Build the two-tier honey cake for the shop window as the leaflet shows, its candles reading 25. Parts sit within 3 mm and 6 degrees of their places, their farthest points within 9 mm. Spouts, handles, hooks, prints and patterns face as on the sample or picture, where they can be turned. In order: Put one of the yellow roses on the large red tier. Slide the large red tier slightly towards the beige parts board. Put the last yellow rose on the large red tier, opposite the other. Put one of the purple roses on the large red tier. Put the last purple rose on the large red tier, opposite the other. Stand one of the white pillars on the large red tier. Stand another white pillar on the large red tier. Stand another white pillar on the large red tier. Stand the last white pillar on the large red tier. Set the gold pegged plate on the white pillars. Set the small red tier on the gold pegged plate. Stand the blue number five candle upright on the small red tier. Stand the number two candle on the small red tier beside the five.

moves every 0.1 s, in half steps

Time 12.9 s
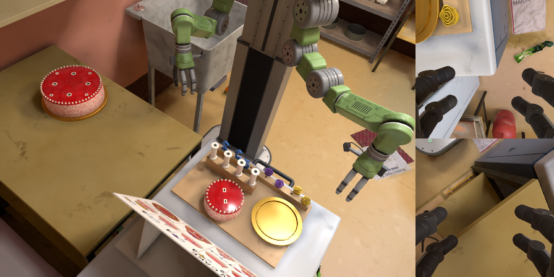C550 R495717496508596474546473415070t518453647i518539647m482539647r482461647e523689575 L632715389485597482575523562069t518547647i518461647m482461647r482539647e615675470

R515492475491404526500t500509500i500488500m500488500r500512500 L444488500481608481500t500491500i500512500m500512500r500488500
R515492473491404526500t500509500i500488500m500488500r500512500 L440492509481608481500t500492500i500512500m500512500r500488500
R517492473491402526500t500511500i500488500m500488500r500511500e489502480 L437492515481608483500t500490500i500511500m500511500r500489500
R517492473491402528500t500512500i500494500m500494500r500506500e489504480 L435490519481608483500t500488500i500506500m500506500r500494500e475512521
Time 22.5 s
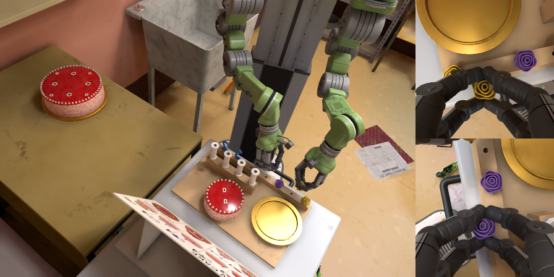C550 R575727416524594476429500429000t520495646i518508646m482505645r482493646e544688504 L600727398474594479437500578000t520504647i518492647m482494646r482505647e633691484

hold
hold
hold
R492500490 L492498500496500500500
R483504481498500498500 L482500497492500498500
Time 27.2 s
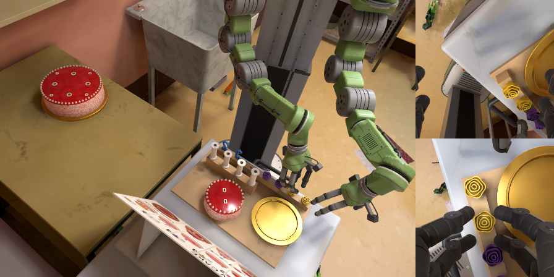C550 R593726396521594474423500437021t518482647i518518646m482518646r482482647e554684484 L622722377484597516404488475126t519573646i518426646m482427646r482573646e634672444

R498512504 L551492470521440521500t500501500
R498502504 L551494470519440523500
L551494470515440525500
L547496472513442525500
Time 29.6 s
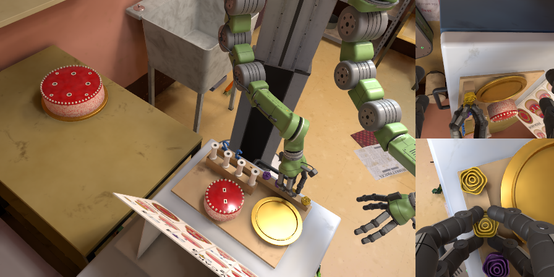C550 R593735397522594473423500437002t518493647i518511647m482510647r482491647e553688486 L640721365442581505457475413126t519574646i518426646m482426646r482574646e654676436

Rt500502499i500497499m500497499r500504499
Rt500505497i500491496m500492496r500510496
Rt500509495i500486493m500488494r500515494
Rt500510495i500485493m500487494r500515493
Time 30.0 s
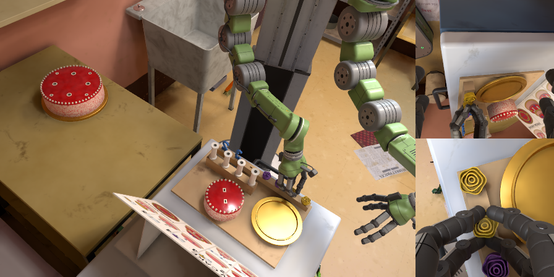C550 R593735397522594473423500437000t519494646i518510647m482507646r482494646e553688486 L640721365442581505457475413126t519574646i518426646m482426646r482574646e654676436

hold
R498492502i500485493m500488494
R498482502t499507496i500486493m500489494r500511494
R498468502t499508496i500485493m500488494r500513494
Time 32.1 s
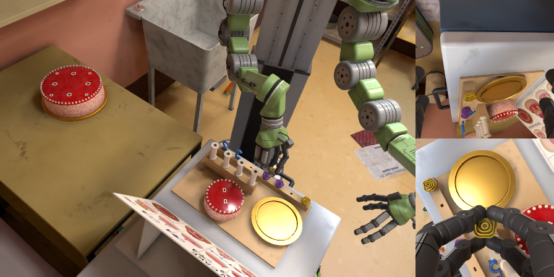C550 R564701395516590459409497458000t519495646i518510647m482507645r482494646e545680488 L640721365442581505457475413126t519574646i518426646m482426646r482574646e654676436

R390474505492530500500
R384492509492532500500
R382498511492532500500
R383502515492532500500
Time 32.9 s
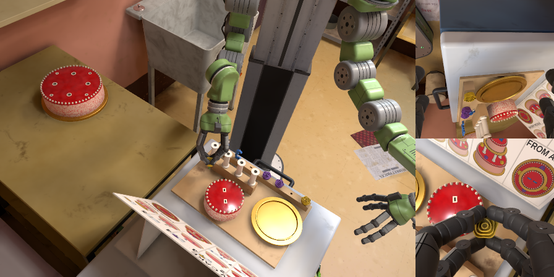C550 R516700400494585448400496504000t519495646i518510647m482507645r482494646e535685497 L640721365442581505457475413126t519574646i518426646m482426646r482574646e654676436

R387502533496534502500e485500515
R390500537496534502500
R390500541498536502500
R392502545500536500500
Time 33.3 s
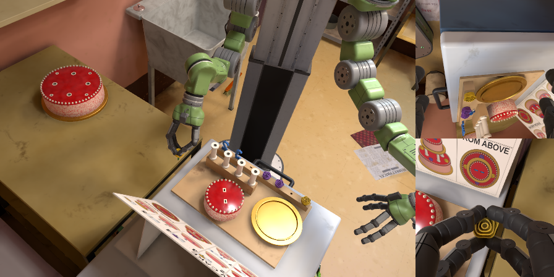C550 R492700407481584449404495529000t519495646i518510647m482507645r482494646e532685500 L640720365442581505457475413126t519574646i518426646m482426646r482574646e654675436

R394502547500536500500
R394502551500534500500
R396500555500534500500
R398498559500536500500
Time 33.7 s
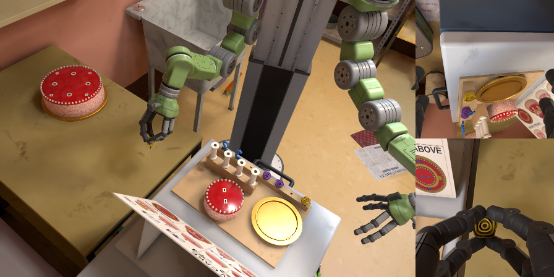C550 R470700417470584455414496551000t519495646i518510647m482507645r482494646e528685501 L639721365442581505457475413126t519574646i518426646m482426646r482574646e654676436

R401498562502536500500
R403500566502534500500
R405500568504534498500
R409500572504534496500
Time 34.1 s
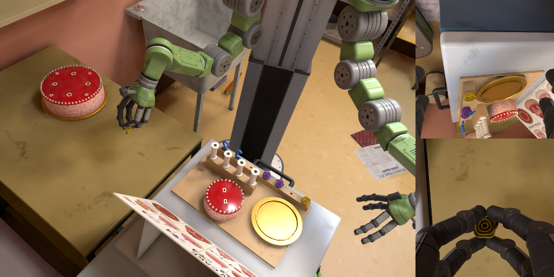C550 R450701431462586465429497571000t519495646i518510647m482507645r482494646e522684501 L639720365442581505457475413126t519574646i518426646m482426646r482574646e654676436

R411500574504534496500
R413500578504534496500
R415498580504534496500
R418498584506532496500
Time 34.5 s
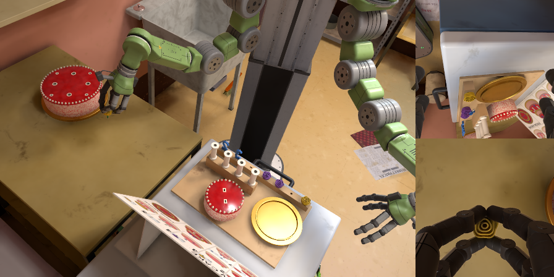C550 R431701447458588477448497585000t519495646i518510647m482507645r482494646e514682501 L639720365442581505457475413126t519574646i518426646m482426646r482574646e654676436

R420500586506532494500
R422500588506532494500
R424498589504532494500
R428500593504532492500
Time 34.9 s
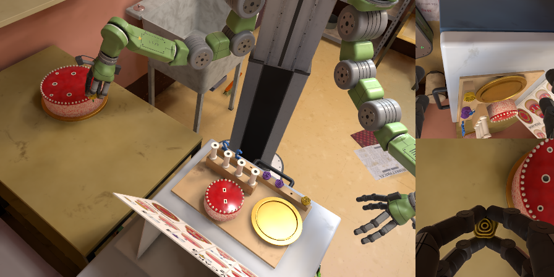C550 R415701465459591490469497595000t519495646i518510647m482507645r482494646e504678502 L639720365442581505457475413126t519574646i518426646m482426646r482574646e654676436

R430498593504530492500
R438498589506528492500
R447498578504524492500
R461498560504518494500
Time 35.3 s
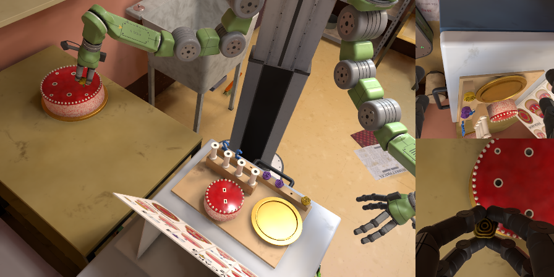C550 R402702483465594500487496599000t519495646i518510647m482507645r482494646e494672505 L639720365442581505457475413126t519574646i518426646m482426646r482574646e654676436

R476498539502512496500
R489498519
R498498508t499505497i500490495m500492496r500508496
hold
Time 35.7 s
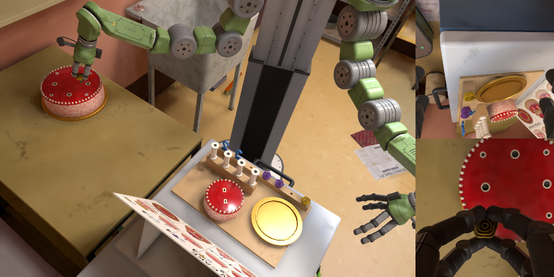C550 R400702486466594501490495599000t519494646i518510647m482507645r482494646e490670506 L639720365442581505457475413126t519574646i518426646m482426646r482574646e654675436

hold
Rm500492497
hold
hold
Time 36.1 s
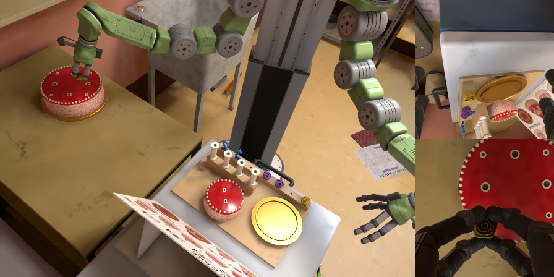C550 R400701486466594502490495599000t519494646i518509646m482507645r482494645e490670506 L639720365442581505457475413126t519574646i518426646m482426646r482574646e654675436

R504498500
hold
hold
hold
R502510506
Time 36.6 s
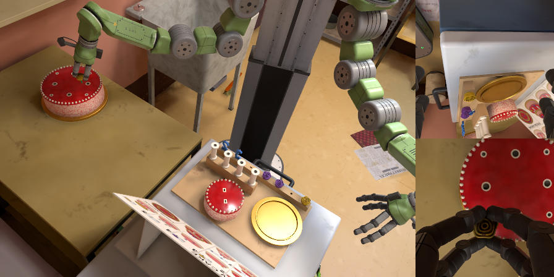C550 R400701486466594502490495599000t519494646i518509646m482507645r482494645e490671506 L639720365442581505457475413126t519574646i518426646m482426646r482574646e654676436

R502524508
R504544510
R505554512
R505558512502502500500
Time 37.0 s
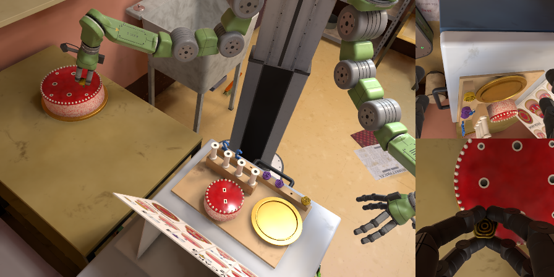C550 R401710487466594502490495599000t519494646i518509646m482507645r482494645e492675507 L639720365442581505457475413126t519574646i518426646m482426646r482574646e654676436

R502548508
R502536502500500502500
R502526502
R502520502
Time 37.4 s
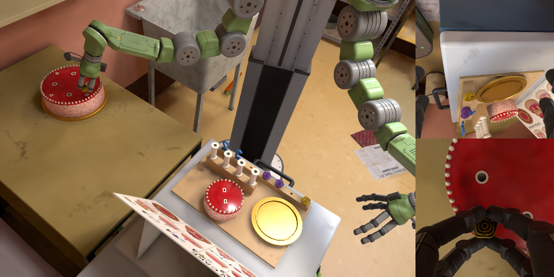C550 R401718488465594502491494599000t519494646i518509646m482507645r482494645e494679507 L639720365442581505457475413126t519574646i518426646m482426646r482574646e654675436

R502522502
R502526502
R502538502t499507497i500488495m500491496r500510496
R502542502t499507497i500487494m500490495r500511495
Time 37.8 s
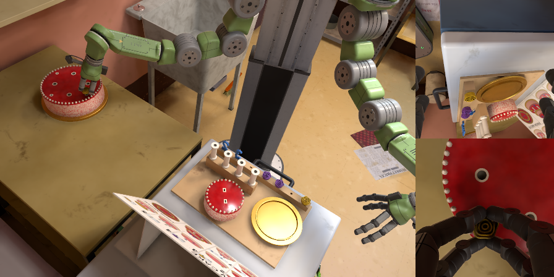C550 R401721488464593502491494599000t519495645i518509646m482507645r482494645e495681508 L640721365442581505457475413126t519574646i518426646m482426646r482574646e654675436

R500542502t499508496i500486493m500488494r500513494
R500530502i500486494
Rt499508497m500488495r500512495
hold
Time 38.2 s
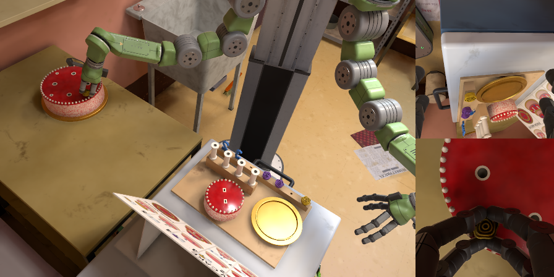C550 R401724488464593502491494599000t519495645i518509646m482507645r482495644e495682508 L640721365442581505458475413126t519574646i518426646m482426646r482574646e654675436

hold
R502520502
R502514502t499507496
R502508504t499502498i500491496m500494498r500506498
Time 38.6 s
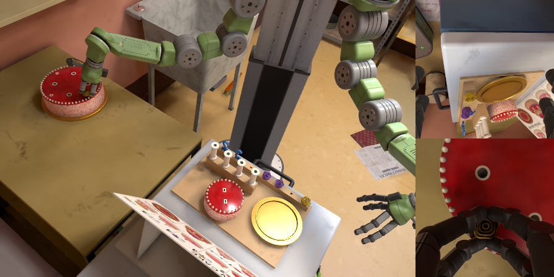C550 R401724488464593502491494599000t519496645i518509646m482507645r482495644e495682508 L640721365442581505457475413126t519574646i518426646m482426646r482574646e654676436

R502502504t499493500i500501499m500503500r500495501
R502500502t499487501i500508500m500510502r500488502
R502500502t499487502i500510501m500511502r500487502
Rt500488502i500510501m500511502r500486503
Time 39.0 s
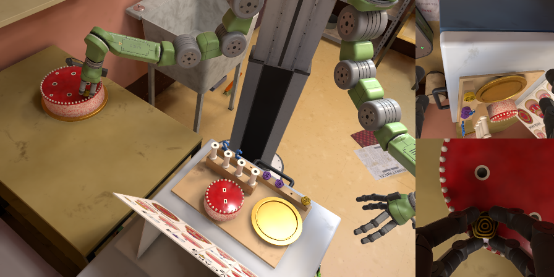C550 R401723488465594502491494599014t518485646i518515646m482514646r482489645e495682508 L639720365442581505457475413126t519574646i518426646m482426646r482574646e654676436

Rt500495501i500504501m500506501r500488503
Rt500499500i500501500m500502500r500489502
Rt500502500i500499500m500499500
R500502500r500491502
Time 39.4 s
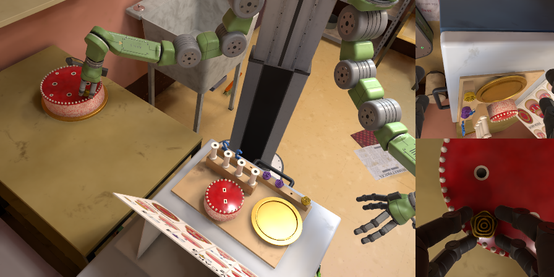C550 R401723488465594502491494599022t518481647i518519647m482519647r482482646e495682508 L639720365442581505457475413126t519574646i518426646m482426646r482574646e654675436

R500490502
R496472504500502502500t500497500i500503500m500503500r500493502
R481454515498508508500t500491500i500509500m500509500r500494500
R465448526497514514500t500486500i500514500m500514500r500492499
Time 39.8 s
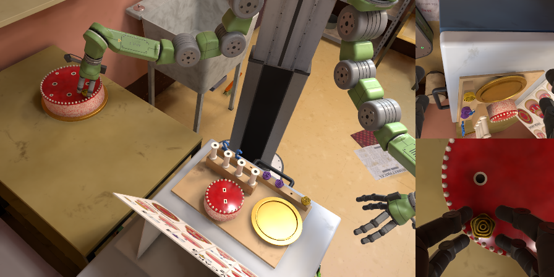C550 R399719489463593503493494600027t518478647i518521647m482521647r482473648e494680508 L639720365442581505457475413126t519574646i518426646m482426646r482574646e654675436

R446460536497520520500t500483500i500517500m500517500r500489499
R432478543497524526500t500483500i500518500m500519500r500485499
R424490545497528528500t500482500i500519500m500519500r500483500
R422490547497528530500t500482500i500519500m500519500r500482500
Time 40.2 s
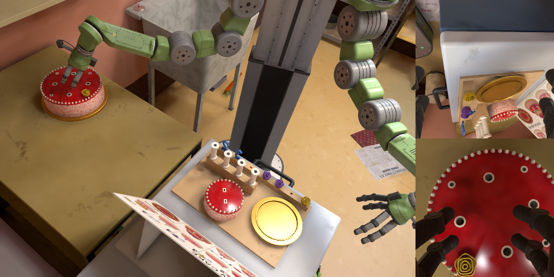C550 R387713496451587507508497600063t518460647i518539647m482539647r482461647e489680509 L639720365442581505457475413126t519574646i518426646m482426646r482574646e654675436

R426492545501526528500t500482500i500519500m500519500r500481500
R436492539501522526500t500485499i500517499m500516499r500484499
R451494530503518520500i500511499
R469496521503512514500
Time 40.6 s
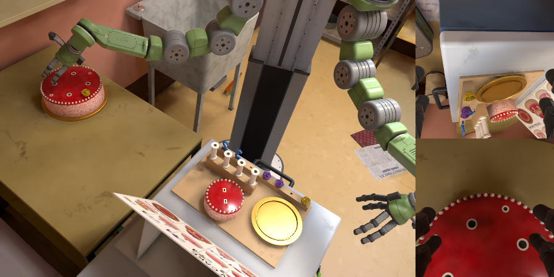C550 R371711505438577517527500596109t518437647i518562647m482562647r482438647e484679509 L639720365442581505457475413126t519574646i518426646m482426646r482574646e654675436

R484496511r500498500
R496496506500502504500m500501500
hold
hold
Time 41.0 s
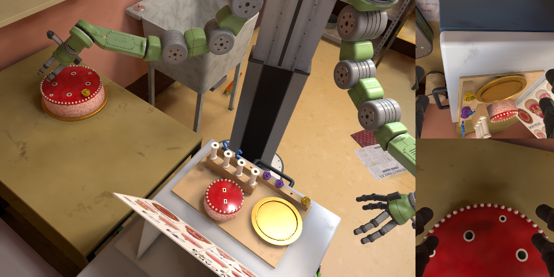C550 R369711507436574520529500596112t518436646i518564646m482564646r482436647e483679509 L639720365442581505457475413126t519574646i518426646m482426646r482574646e654675436

R492502506500502500500
R477508513500504500500
R455516524500508500500
R439524533500510500500
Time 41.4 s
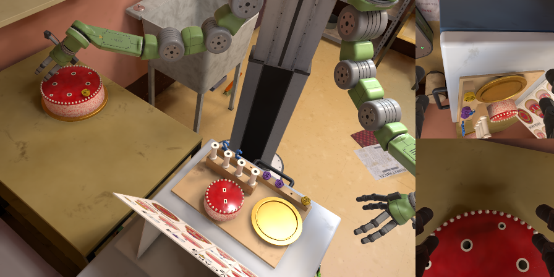C550 R364713509437574522532500595112t518436646i518564646m482564646r482436647e478676509 L639720365442581505457475413126t519574646i518426646m482426646r482574646e654675436

R435528533500512502500
R441530531500510502500
R459534524
R475536515498502500500
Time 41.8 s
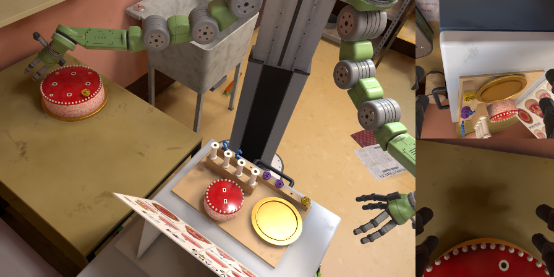C550 R351720515438574526539500592112t518436646i518564646m482564646r482436647e466666510 L639720365442581505457475413126t519574646i518426646m482426646r482574646e654675436

R486536509
R490532506500500502500e474468497 Le500498498
R502530500
R518518489
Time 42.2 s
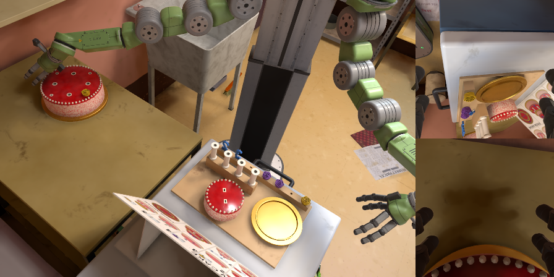C550 R349727516438574526539500592112t518436646i518564646m482564646r482436647e461660510 L639721365442581505457475413126t519574646i518426646m482426646r482574646e654675436

R531504479
R541500476
R545500472
R551508470
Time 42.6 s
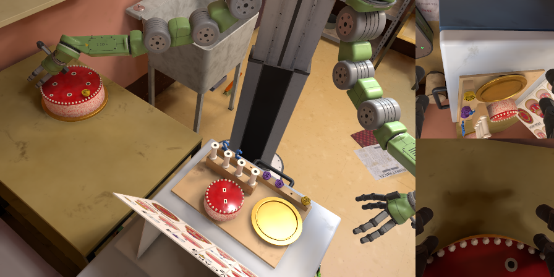C550 R353727513437573526538500593112t518436646i518564646m482566646r482436647e469670509 L639720366442581505457475413126t519574646i518426646m482426646r482574646e653675436

R551510468
R545510470m500497501
R531506481m500496501
R510500496
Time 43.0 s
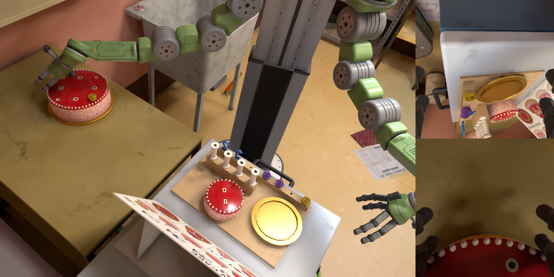C550 R361727508437573526538500593112t518436646i518564646m482567646r482436647e476675507 L639720365442581505457475413126t519574646i518426646m482426646r482574646e654675436

R496486506m500495501
R494460508
R508438504
R536432490m500501500
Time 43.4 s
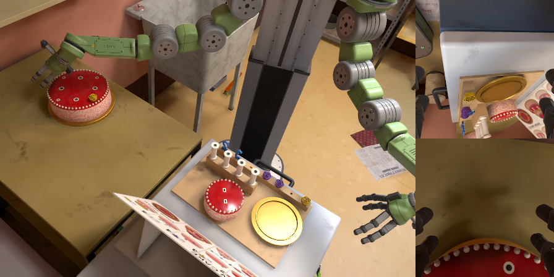C550 R360720508438574526538500592112t518436646i518564646m482562647r482436647e475673507 L639720365442581505457475413126t519574646i518426646m482426646r482574646e654675436

R559442479
R569458473
R563476475
R545488482
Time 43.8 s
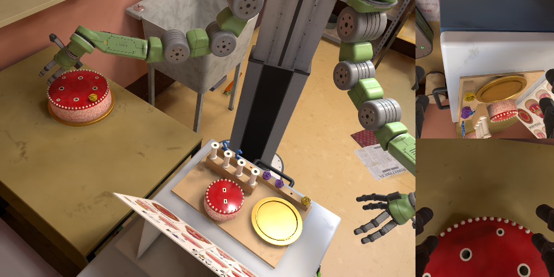C550 R373711503438574526539500592112t518436646i518564646m482563647r482436647e485678506 L639720365442581505457475413126t519574646i518426646m482426646r482574646e654675436

R526494489
R512498497
hold
hold
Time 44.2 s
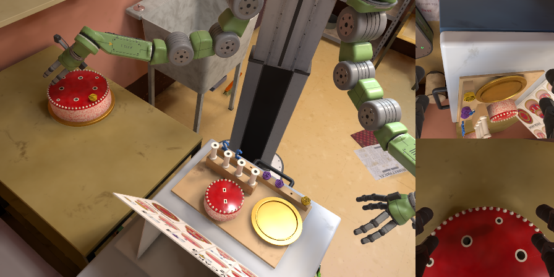C550 R376711502438574526539500592112t518436646i518564646m482563647r482436647e488679506 L639720365442581505457475413126t519574646i518426646m482426646r482574646e654675436

hold
R510498490500498500500t500505500i500495500m500495500r500505500
R521498473498492500500t500511500i500489500m500490500r500511500
R538496452498486498500t500512500i500488500m500488500r500512500
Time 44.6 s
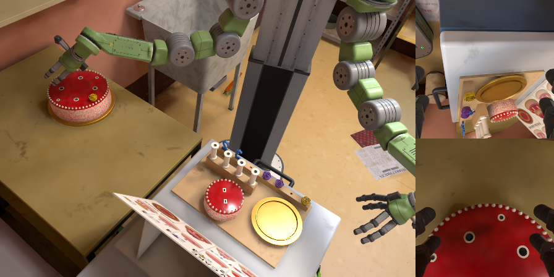C550 R378711499438574524537500593102t518441646i518559646m482559647r482441647e490679506 L639720365442581505457475413126t519574646i518426646m482426646r482574646e654675436

R553496438500480498500i500488500m500488500r500512500
R567494421500476498500t500505500i500488500m500488500r500512500
R576496411498472496500t500504500i500488500m500488500r500512500
R580494406498470496500t500505500i500488500m500488500r500512500
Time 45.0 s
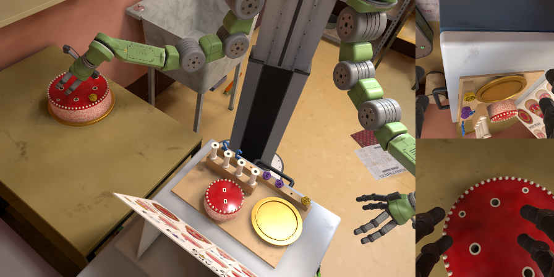C550 R391710483436575513521500598078t518450646i518545646m482544647r482455647e500683504 L639720365442581505457475413126t519574646i518426646m482426646r482574646e654675436

R582496410498470496500t500507500i500488500m500488500r500512500
R584496410498470494500t500509500i500488500m500488500r500512500
R586496412500470494500t500509500i500488500m500488500r500512500
R588494414500468494500t500511500i500488500m500488500r500512500
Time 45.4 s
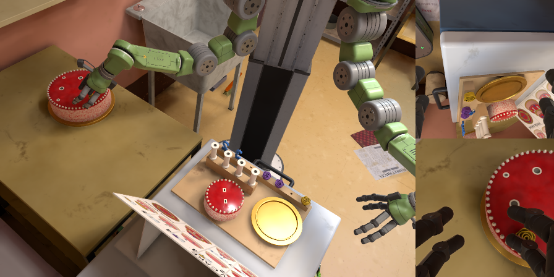C550 R408709464436577499500501600055t518460646i518531647m482531647r482469647e510686502 L639720365442581505457475413126t519574646i518426646m482426646r482574646e654675436

R590494416500468494500t500512500i500488500m500488500r500512500
R592494418500468496500t500512500i500495500m500495500r500505500
R595496420500468496500t500512500i500495500m500495500r500505500
R597496422500468494500t500511500i500497500m500497500r500503500
